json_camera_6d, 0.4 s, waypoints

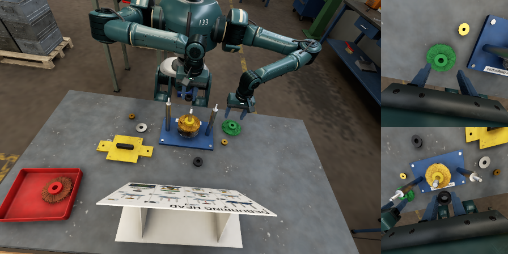R -7 -122 738, -12 61 78, -99 -12 -6, 31. L 207 -52 871, -12 62 78, -99 -12 -5, 63. Base. Camera 713, 12 -62 -78
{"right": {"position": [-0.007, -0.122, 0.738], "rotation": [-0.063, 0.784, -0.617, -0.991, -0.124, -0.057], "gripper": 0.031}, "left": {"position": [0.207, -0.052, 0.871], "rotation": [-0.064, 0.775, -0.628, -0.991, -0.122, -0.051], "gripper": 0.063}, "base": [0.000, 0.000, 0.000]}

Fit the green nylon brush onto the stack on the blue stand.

{"right": {"position": [0.008, -0.092, 0.730], "rotation": [-0.053, 0.782, -0.622, -0.992, -0.113, -0.057], "gripper": 0.019}, "left": {"position": [0.214, -0.028, 0.898], "rotation": [-0.063, 0.773, -0.632, -0.992, -0.119, -0.047], "gripper": 0.063}, "base": [0.000, 0.000, 0.000]}
